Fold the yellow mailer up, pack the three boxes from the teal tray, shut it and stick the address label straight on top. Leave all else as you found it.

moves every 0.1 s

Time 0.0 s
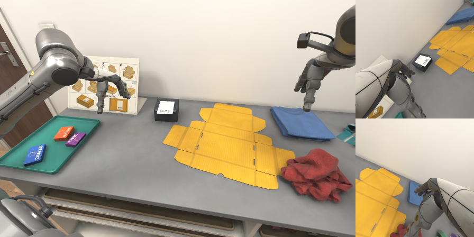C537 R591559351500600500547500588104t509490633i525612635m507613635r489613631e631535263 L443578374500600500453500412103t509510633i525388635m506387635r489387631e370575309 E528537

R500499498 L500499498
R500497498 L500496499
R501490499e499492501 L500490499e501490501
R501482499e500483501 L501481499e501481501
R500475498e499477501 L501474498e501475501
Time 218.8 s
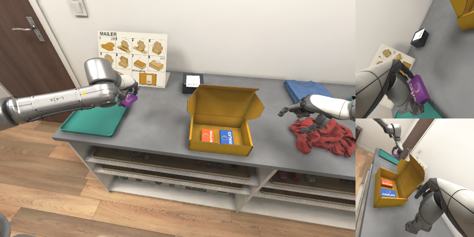C547 R599603341484595525434471569046t512508634i516593636m507547580r489543572e655550231 L445615388473595518446500416046t512492634i517407636m507452568r489454560e372570307 E509546

L529499477499520499500t501477498
L529499477499521500500t501477498
L530499477500521500500t501477498
L530499477500520499500t501477498
L530499478499520499500t501477498
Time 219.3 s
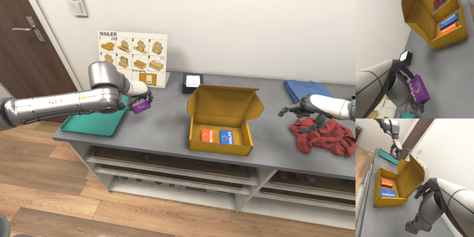C547 R599603341484595525434471569046t512508634i516593636m507547580r489543572e655550231 L462615376482595526417500443046t512492634i517407636m507452568r489454560e372569308 E509546

L529499478499520499500t501477498
L529500478499520499500t501477498
L529499477500520500500t501477498
L529499478500520500500t501477498
L529499478499521499500t501477498
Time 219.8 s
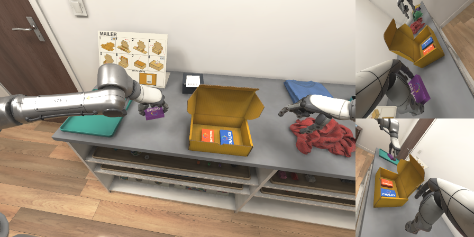C547 R599603341484595525434471569046t512508634i516593636m507547580r489543572e655550231 L478615365492595531403499476046t512492634i517407636m507452568r489454560e376569312 E509546

L529499479499520499500t501477498
L531499479500519500500t501477498
L533501481500517500500t501477498e521499518
L538502485499513499500t501477498
L543504488499509499500t501477498
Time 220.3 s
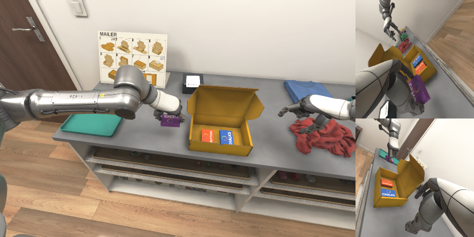C547 R599603341484595525434471569046t512508634i516593636m507547580r489543572e655551231 L496615356502595531400500508046t512492634i517407636m507452568r489454560e385569320 E509546

L548506490500505500500t501477498
L552506493500502500500t501477498
L554507494t501477498
L553508496t501477498
L549512501t501477498
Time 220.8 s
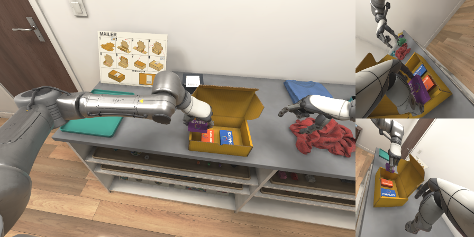C547 R598603341484595525434471569046t512508634i516593636m507547580r489543572e655551231 L523620352503595530401499513046t512492634i517407636m507452568r489454560e410578331 E509546

L542515505t501477498
L524510504t501477498
L507503501t501477498
Lt501477498
L498499499t501477498
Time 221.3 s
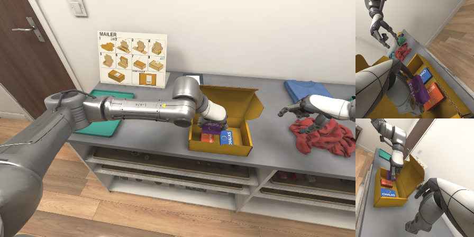C547 R598603341484595525434471569046t512508634i516593636m507547580r489543572e655551231 L534624354503595530401500513046t512492634i517407636m507452568r489454560e421582333 E509546

Lt501477498
Lt501477498
L499506502t501477498
L498517505t501477498
L498524505t501477498
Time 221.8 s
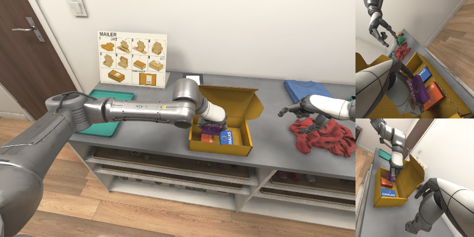C547 R598603341484595525434470569046t512508634i516593636m507547580r489543572e655551231 L534627355503595530401500513046t512492634i517407636m507452568r489454560e421584333 E509546

L499524504t501477498
L499519502t501477498
L499514500t501477498
L499510499t500488500i500511500
Lt500499500i500501500
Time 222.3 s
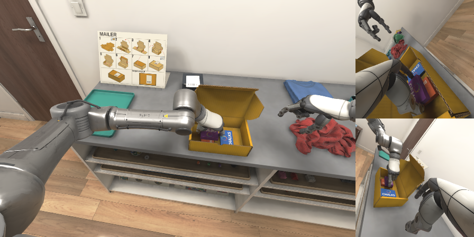C547 R598603341484595525434470569046t512508634i516593636m507547580r489543572e655551231 L534637356504595530401500513046t512492634i517407636m507452568r489454560e421589330 E509546

Lt500501500i500499500
hold
Lt500501500i500499500
hold
Lt499504500i500495500m500500501r500500501
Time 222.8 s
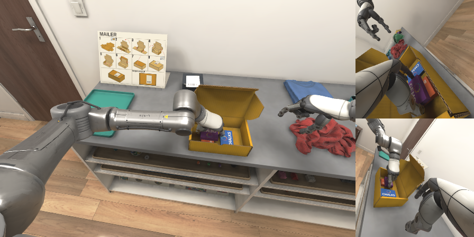C547 R598603341484595525434470569046t512508634i516593636m507547580r489543572e655551231 L534637356504595531401500513050t511495634i517404636m507452568r489454560e421589330 E509546

Lt499505500i500495500m500501506r500502505
L499499499m500502508r500501506
Lt500501500m500501508r500501506
L499499499500501500500m500500506r500501506
hold
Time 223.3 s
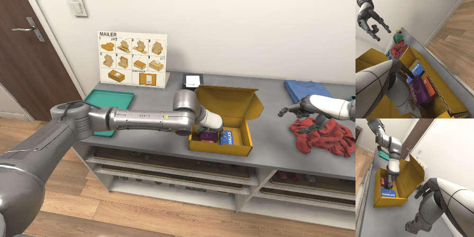C547 R598603341484595525434470569046t512508634i516593636m507547580r489543572e655551231 L534637356504595531401500513056t511499634i517400636m507453578r489456568e421589330 E509546

Lm500500502r500501503
Lm500500501
Lm500500501r500500501
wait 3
L498499499
hold
hold
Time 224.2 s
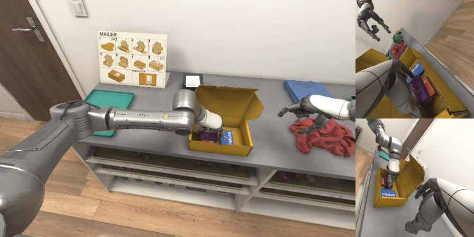C547 R598603341484595525434470569046t512508634i516593636m507547580r489543572e655551231 L534637356504595530401500513056t511499634i517400636m507453580r489456571e421589330 E509546

hold
R497496502502499503500t499501500i500497500r500500499 L498479493
R494494506504497507500t500503500i501495500m500500499 L495460486500499499500t500499500i500501500
R492493507505497509500t500502500i501497500 L488457485499496496500t500497500i500503500
R493493507506497509500t500498500i500503500 L479466488497493493500t500490501i500510501m500500498r500500498
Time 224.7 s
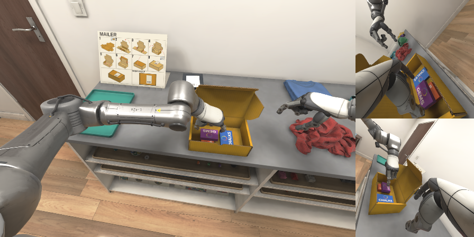C547 R596601344474592530435460565042t512510634i517590636m507547579r489543571e655554231 L531624352506595530401504510053t511497634i517402636m507453580r489456571e417585331 E509546

R492493507506497509500t499496500i499506500m500500501r500500501 L470474491496490490500t500498500i499501500m500500501r501500500
R493493508505497509500t499497500i499504500 L464479492496488488500t500494500i500505500m500500499r500500499
R492494508505496509500t500497500i500504500 L463481493496487487500t500486499i501513499m500500497r500500498
R493494508505496509500t500497500 L464482494495488487500t500501499i500500499m500500501r500500501
R493494508505497509500 L468482497495489486500t500503500i500496500m500500502
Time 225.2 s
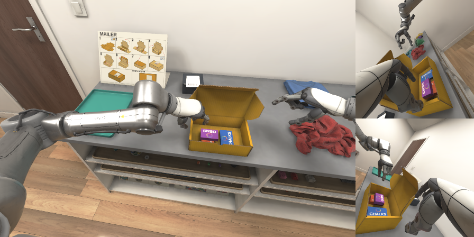C547 R592598349458583536439444556051t511505634i516597636m507547580r489543572e654567234 L515613348522594525404525488039t512488634i517410635m507453579r489457570e397589320 E509546

R493494508505497509500i500502500 L472483500496490485500t499503500i499497500r500500502
R493493508505497509500 L477483505497492484500t500502500i500499500
R493494507505497509500t500498500i500502500 L482483509497495483500t500503500i500497500
R493494508505497509500t500498499 L487483515498497482500t499505500i500495500
R493495508505497509500t500498499 L491484518499498482500t500502500i500498500
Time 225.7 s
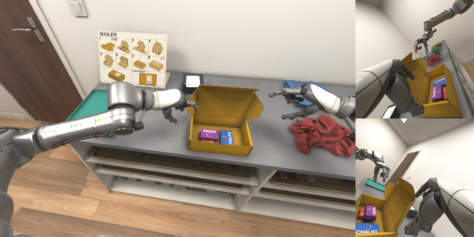C547 R588594353443571541446430547054t511503634i516599636m507547580r489543572e650582238 L507603353546586524417551476048t511494634i516404636m507453580r489456571e383594307 E509546

R493494508505496509500i500501500 L495484521500499481500t500503500i500497500
R493494508505496509500t500498500i500502500 L496484522500499480500t500503500i500497500
R492495509505497509500 L496484522499499480500t499504500i500496500
R491496509505497508500e487521515 L497484521499500481500
R490499511504498506500 L499486521500500482500t500503500i500498500
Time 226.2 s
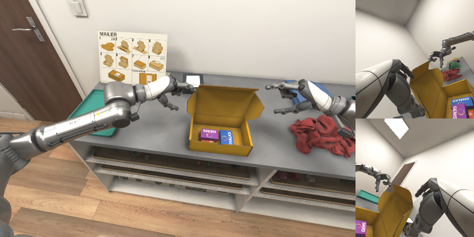C547 R584591358430558543455419537057t510501634i516601636m507547580r489543572e643595244 L506594364572566522439575475055t511498634i516400636m507453580r489456571e380596303 E509546

R489502514503498504500t500501500 L502490522500499483500t500501500
R488506516t500504500i500498500m500500499r500500499 L511499523501499489500
R488508516t500509501i500493501m500500497r500500498 L518507523501500494500
R492506510t500501500i500501500m499500500r499500500 L515507515
Rt500497500i500502500m500500501r500500501
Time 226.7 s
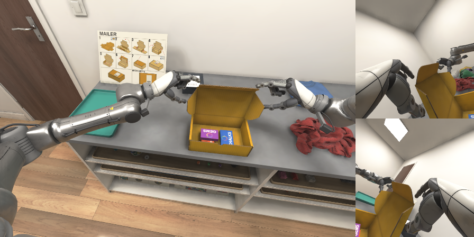C547 R579595365428555542457417535049t511507634i516597636m507547579r489543570e638601252 L512595374580555523450583475056t511498634i516399636m507453580r489456571e386594309 E509546

R498498498501500499500i500503499
hold
hold
hold
hold
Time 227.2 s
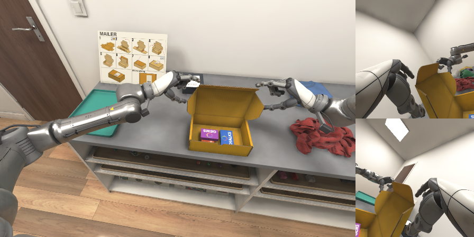C547 R579595365429555543456417534055t511502634i516600635m507547580r489544572e638601252 L513595374580555523450583475056t511499634i516399636m507453580r489456571e386595309 E509546

R500499500
R500499500 L500500498
hold
R499499500
hold
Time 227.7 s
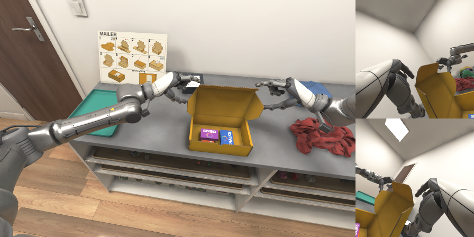C547 R579595366428555543456417534055t511502634i516600635m507547580r489544572e638601253 L513595374580555523450583475056t511499634i516399636m507453580r489456571e387596309 E509546

hold
R491503499498503502500t500502500i500498500 L508502497499499499500t500498500i500502500
R483506498496505505500t500506501i500493501m500500499r500500499 L516505495497497497500t500497500i500504500
R481506496495507509500t500501500i500499500m499500500r500500499 L518506492495494493500t501485501i501516501m500500497r500500498
R485504493497509513500t500502500i500497500r500499500e496514485 L513504490495491489500t500499500i500501500m500500499r500501500
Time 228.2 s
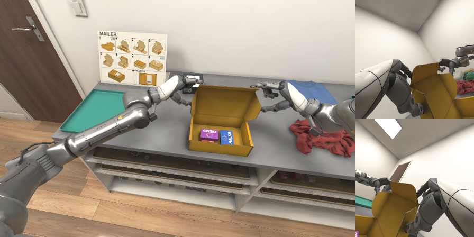C547 R574596366427553544464416541050t511505635i516595636m507547580r489544571e637603250 L518597373582552524455584470049t511495634i516406636m507453580r489456571e396611304 E509546

R488505489502506513500m500500501r500500501e486527484 L507505487499493486500t500498499m500500501r500500501
R490506486507502512500t501503500 L504506484504497486500t499494499i500506499m500500501r500499500
R492508483512497508500t500501500i500498500 L502509482510503489500t501477498i502524498m500500497r500500497
R495510481516493504500t500512500i500487500m500500498r500500498 L500511481514507492500t502464495i503537494r500500497
R497511481517490502500t501523498i501477498m500500496r500500497 L497513482516510495500t501477497i502525496m500500496r500500497
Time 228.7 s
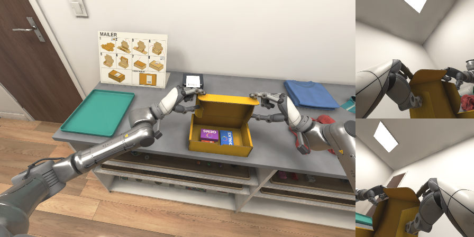C547 R570600359420533551479406529046t511506634i516591636m507547580r489543571e625621244 L521599365590532529474594478025t514476633i517416636m507453577r489457569e398620297 E509546

R497513482517489500500t502528497i502476497r500500497 L495516482516511497500t500488498i501521496m500500497r500500497
R498514484516488498500t499494500i500511500m500500502r500500501 L494518484516512498500t498502500i500511498m500500497r500500497
R499515484516487497500t498491501i499507500 L495518486515512500500t498505501i500508499m500500497
R499515486515487495500t497484501i499513500e493501517 L496517487515513502500t497509501i500501500m500501500r500499500
R499514486515487494500i500501500r500500501e498496518 L496516486515513503500m500500504r500500504
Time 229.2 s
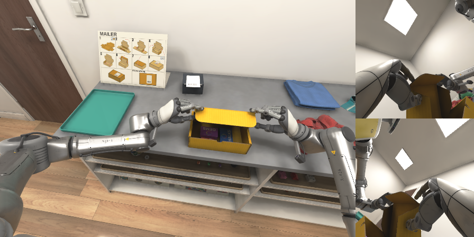C547 R569607349412523541472404494042t512511634i516592635m507547580r489543571e615628247 L519607356596522517475596514020t515474633i517422635m507453574r489456566e392602309 E509546

R500513486514487492500t499492499i500502500 L496515487515513505500t498510501i499494500m500500507r500500506
R500513487514487491500i500499500 L496514488515513506500t499505501i499497500
R500513488513488489500t500498499 L496513489515512507500t499507501i500495500
R500512490512489489500 L497513490515511508500t498509500i500494500
R500507493508493492500t500502500 L498508493510507506500t498512500i501491500
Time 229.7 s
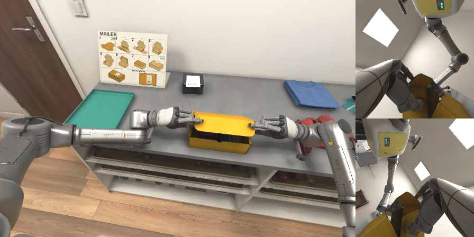C547 R569614343409530529461414466047t511506633i516591636m507547580r489543571e616625255 L517615350595530505471585543037t513486634i516411635m507453580r489456571e394592317 E509546

Rt500503500 Lt498511500i501493501
Rt501504501 Li501496501
Rt500507501i500493500m500500499r500500499 Li501500500
Rt501516500i502484499m500500496r500500497 Lt500490500i500509500m500500499r500500499
Rt501524498i502476497 Lt502474498i501523498m500500497r500500497
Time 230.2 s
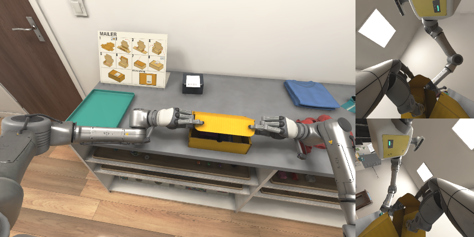C547 R569614342409531528460415465034t513516634i517585635m507547578r489543569e617624256 L517615349595531504470584545042t512490634i517411636m507453579r489456571e394590318 E509546

Rt501519497m500500497r500500497 Lt503461494i502534494m500500496
Rt500515497i501483497m500500497r500500497 Lt503465492i503531492r500500497
Rt499506499i500493499m500500497r500500497 Lt501479494i502521494m500500497r500500497
Rt497491501i499513502m500500497r500500497 Lt497519504i498482504m500500502r500500503
Rt499497502i499503502m500500497r500501497 Lt495530505i497471505
